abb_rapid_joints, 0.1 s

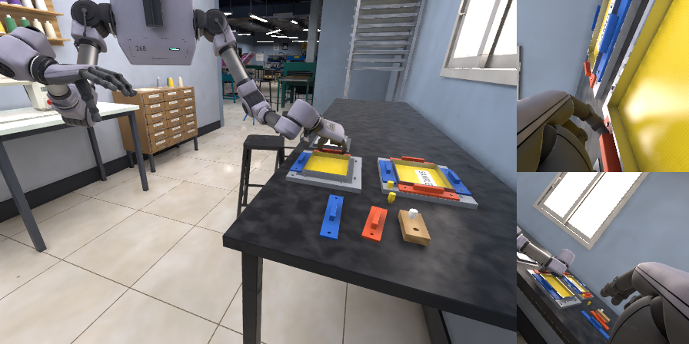R joints 21 10 117 78 -92 -40, 487 -91 1033, 11 55 -83, 17 81 56, 96, tips 15 -12 123, 26 105 124, 5 106 125, -16 106 122, -40 102 103. L joints 14 24 73 -31 -89 44, 413 610 836, -49 37 -79, -49 -87 -10, 44, tips 10 -5 124, 24 -83 125, 5 -45 62, -12 -43 55, -28 -40 51. Torso joints 450. Base. Camera 1203 101 1132, -88 24 -40, 26 97 2
T_ROB_R: MoveAbsJ [20.7,10.4,117.4,78.2,-92.0,-39.9], vmax, fine, tool0;
T_ROB_R: g_MoveTo 96.0;
T_ROB_R: Set_thumb [15.0,-12.1,123.1];
T_ROB_R: Set_index [25.9,105.4,124.4];
T_ROB_R: Set_middle [5.0,106.3,125.3];
T_ROB_R: Set_ring [-16.1,106.2,121.7];
T_ROB_R: Set_little [-39.7,102.0,103.2];
T_ROB_L: MoveAbsJ [13.8,24.5,72.8,-31.4,-88.5,44.2], vmax, fine, tool0;
T_ROB_L: g_MoveTo 44.5;
T_ROB_L: Set_thumb [9.9,-4.6,123.8];
T_ROB_L: Set_index [23.8,-83.5,125.2];
T_ROB_L: Set_middle [5.0,-44.7,62.4];
T_ROB_L: Set_ring [-11.8,-42.9,55.3];
T_ROB_L: Set_little [-27.8,-40.5,50.6];
Set_torso [449.6];
Set_base [0.0,0.0,0.0];

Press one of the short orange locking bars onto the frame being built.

T_ROB_R: MoveAbsJ [20.8,10.5,117.5,78.3,-92.0,-39.7], vmax, fine, tool0;
T_ROB_L: MoveAbsJ [13.5,25.3,74.3,-29.3,-89.4,42.3], vmax, fine, tool0;
T_ROB_L: g_MoveTo 45.9;
T_ROB_L: Set_thumb [8.9,-2.6,123.8];
T_ROB_L: Set_index [23.7,-83.3,125.2];
T_ROB_L: Set_ring [-11.6,-42.1,55.8];
T_ROB_L: Set_little [-27.4,-39.7,51.2];
Set_base [-0.1,-0.1,0.0];
